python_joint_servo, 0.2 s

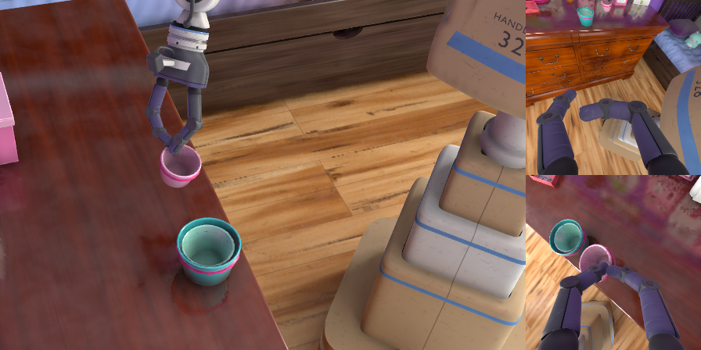R joints 121 60 -114 67 -61 13 -156, 556 -516 121, 57 10 -82, -14 -97 -21, 0, tips 0 -15 148, 0 -3 138. L joints 90 48 -40 133 -73 19 -140, 323 92 231, 19 -77 -60, -89 -39 22, 20, tips 0 -28 103, 0 -65 147. Torso joints 483. Camera 1360 -111 1023, -66 -20 -73, -39 92 10
right.servo_j([2.110, 1.042, -1.986, 1.176, -1.073, 0.232, -2.718])
right.gripper.move(0.000)
right.move_thumb(0.000, -0.015, 0.148)
right.move_index(0.000, -0.003, 0.138)
left.servo_j([1.567, 0.833, -0.701, 2.324, -1.268, 0.340, -2.452])
left.gripper.move(0.020)
left.move_thumb(0.000, -0.028, 0.103)
left.move_index(0.000, -0.065, 0.147)
torso.move(0.483)

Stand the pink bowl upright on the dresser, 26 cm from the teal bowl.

right.servo_j([2.111, 1.136, -1.985, 1.254, -1.068, 0.191, -2.721])
right.move_thumb(0.000, -0.004, 0.144)
right.move_index(0.000, -0.010, 0.133)
left.gripper.move(0.021)
left.move_thumb(0.000, -0.028, 0.105)
